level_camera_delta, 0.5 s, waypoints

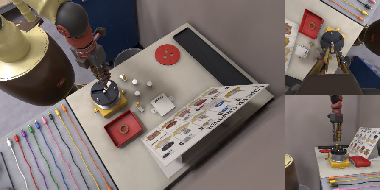R -192 593 350, 1 100 -1, -91 1 42, 24. Base. Camera 784, -5 91 41, 100 5 0

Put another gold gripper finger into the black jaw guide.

R538548558500413501500 B500501500
